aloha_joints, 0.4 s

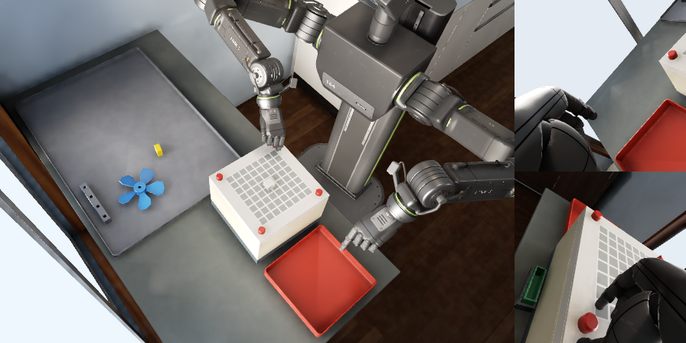R joints 118 45 -110 132 87 -44 31, 393 -37 177, 0 0 -100, 50 86 0, 20, tips 13 17 104, 13 62 105, 5 36 62, -8 34 56, -18 33 51. L joints 144 70 -124 107 99 -66 20, 502 321 290, 0 0 -100, -97 26 0, 61, tips 13 11 103, 13 -89 104, 5 -36 63, -8 -33 56, -18 -33 50. Torso joints 626. Base. Camera 948 390 1138, -40 -35 -85, -71 70 5
[2.510, 1.227, -2.170, 1.864, 1.722, -1.160, 0.344, 0.75, 0.013, 0.011, 0.103, 0.013, -0.089, 0.104, 0.005, -0.036, 0.063, -0.008, -0.033, 0.056, -0.018, -0.033, 0.050, 2.066, 0.779, -1.919, 2.297, 1.515, -0.773, 0.549, 0.25, 0.013, 0.017, 0.104, 0.013, 0.062, 0.105, 0.005, 0.036, 0.062, -0.008, 0.034, 0.056, -0.018, 0.033, 0.051, 0.626, 0.000, 0.000, 0.000]

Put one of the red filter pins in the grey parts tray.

[2.510, 1.226, -2.170, 1.864, 1.722, -1.160, 0.344, 0.75, 0.013, 0.010, 0.103, 0.013, -0.089, 0.104, 0.005, -0.036, 0.063, -0.009, -0.033, 0.055, -0.018, -0.033, 0.051, 2.051, 0.774, -1.928, 2.299, 1.484, -0.766, 0.564, 0.00, 0.013, 0.033, 0.102, 0.014, 0.046, 0.102, 0.005, 0.036, 0.062, -0.008, 0.033, 0.055, -0.018, 0.034, 0.050, 0.626, 0.000, 0.000, 0.000]
